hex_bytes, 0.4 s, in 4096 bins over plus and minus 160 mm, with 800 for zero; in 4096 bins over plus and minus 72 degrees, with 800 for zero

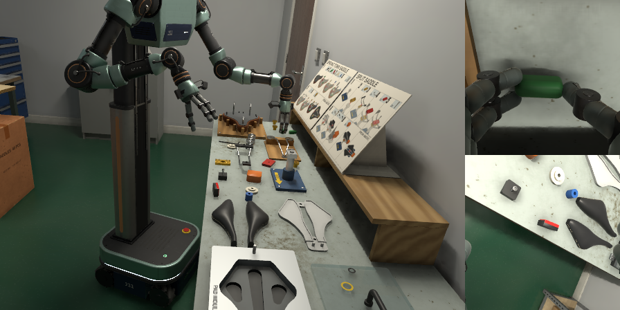R -75 350 1141, 49 83 -28, 48 -52 -71, 126, tips 0 -75 146, 12 74 147, -12 74 147. L 297 507 1662, 3 100 0, 3 0 100, 35, tips 0 26 146, 12 -26 146, -12 -27 147. Base. Camera 557, 3 38 93, 100 -9 0

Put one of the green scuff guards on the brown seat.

7FE7FE7FC800800800000800800800800800800800800800978A215B87FD6927E8D828007E57F280080E7F580080E7FD800800800
